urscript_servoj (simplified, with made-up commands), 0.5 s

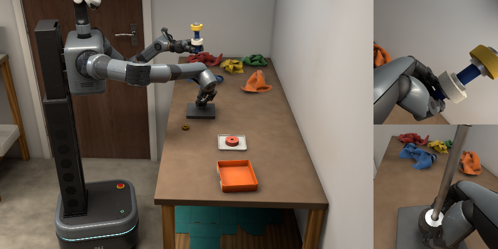R joints 78 74 -83 96 133 -45 -18, 584 -167 67, -29 31 -91, 70 71 2, 47, tips 17 15 123, 26 78 124, 6 78 124, -13 40 60. L joints 27 28 -13 116 -143 39 -85, 587 -20 288, 31 -95 0, -95 -31 0, 17, tips 17 -31 123, 25 -64 124, 6 -65 124, -14 -43 56. Torso joints 610. Camera 188 -1934 934, 16 86 -48, 98 -18 0
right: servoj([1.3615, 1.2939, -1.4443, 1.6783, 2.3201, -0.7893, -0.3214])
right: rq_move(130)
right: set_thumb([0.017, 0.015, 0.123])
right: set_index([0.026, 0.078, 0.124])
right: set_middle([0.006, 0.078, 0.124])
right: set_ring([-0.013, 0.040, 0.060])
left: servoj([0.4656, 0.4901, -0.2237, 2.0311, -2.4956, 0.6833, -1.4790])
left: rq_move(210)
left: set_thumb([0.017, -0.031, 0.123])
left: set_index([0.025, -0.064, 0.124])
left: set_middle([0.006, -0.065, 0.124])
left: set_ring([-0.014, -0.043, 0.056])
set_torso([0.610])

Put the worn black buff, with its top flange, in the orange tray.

right: servoj([1.4132, 1.3233, -1.4456, 1.7005, 2.3326, -0.8192, -0.2887])
right: rq_move(173)
right: set_thumb([0.018, 0.029, 0.122])
right: set_index([0.026, 0.071, 0.124])
right: set_middle([0.006, 0.072, 0.123])
right: set_ring([-0.013, 0.041, 0.057])
left: servoj([0.4614, 0.4910, -0.2238, 2.0342, -2.4962, 0.6811, -1.4793])
left: rq_move(248)
left: set_thumb([0.021, -0.055, 0.114])
left: set_index([0.024, -0.049, 0.119])
left: set_middle([0.006, -0.057, 0.121])
left: set_ring([-0.013, -0.043, 0.056])
set_torso([0.611])
